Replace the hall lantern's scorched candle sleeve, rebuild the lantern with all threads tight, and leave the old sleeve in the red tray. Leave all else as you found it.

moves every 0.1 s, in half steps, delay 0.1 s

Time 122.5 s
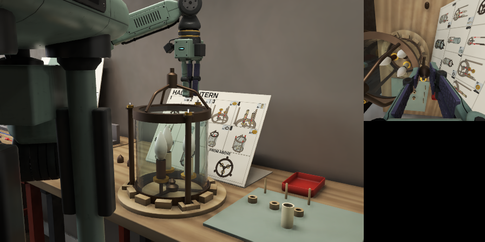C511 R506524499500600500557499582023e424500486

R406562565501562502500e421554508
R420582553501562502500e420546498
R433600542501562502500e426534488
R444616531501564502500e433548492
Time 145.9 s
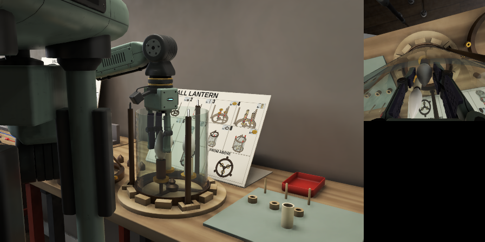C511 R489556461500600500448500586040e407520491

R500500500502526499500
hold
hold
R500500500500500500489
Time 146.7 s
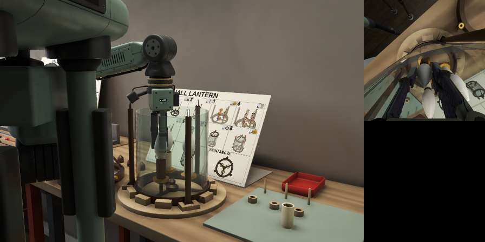C511 R489556461500600501478500597034e406519491

R500500500500500500495
R500500500500492500500
R500500500500454500500
R500500500498410501500e473440464
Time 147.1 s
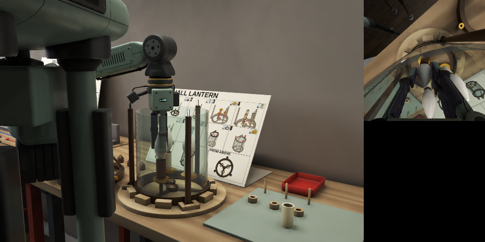C511 R489556461500600501476500597033e406518491

R500500500500386500500e475444466
R500500500500382500500e490478486
R500500500500382500500e497494497
R500500500500382500500e497494497
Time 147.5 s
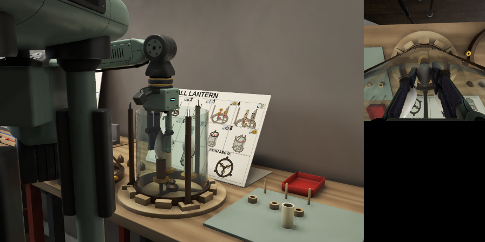C511 R489556461500600500418500557033e403510486

R500500500499384498500e497498497
R500500500499386498500e499506502
R500500500499382498500e501504502
R500500500499382498500e497498497
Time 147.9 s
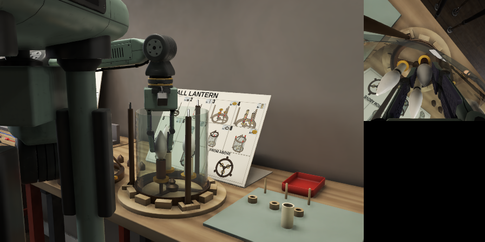C511 R488556461500600500402500478033e403509485

R500500500499382498500e498500499
R500500500499382498500e498502499
R500500500500382500500e501502502
R502500499502384499500e503504503
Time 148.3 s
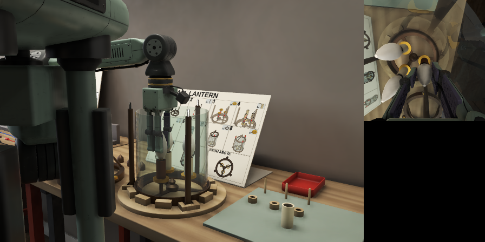C511 R488556461500600500452500412033e402509485

R502500499502384499500e501504504
R502500499500384500500e497496497
R500500500500384500500e497496497
R500500500502382499500e498498499
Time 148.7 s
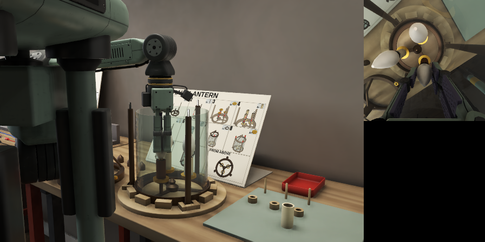C511 R488556461500600500532500405033e403509485

R500500500502382499500e501502502
R502500501500382500500e504506505
R501500502500382500500e502502501
R501500502502382499500e496492495
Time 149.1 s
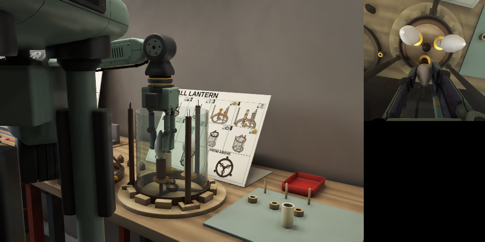C511 R488556461500600500592500461033e403510485

R501500502502384499500e499496498
R501500502500392500500e501502502
R501500502500428500500e501502502
R501500502502470499500
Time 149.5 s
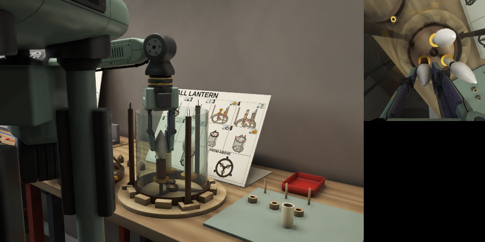C511 R488556461500600500592500540033e403509485

hold
hold
R501500502500502500510
R501500502500502500507
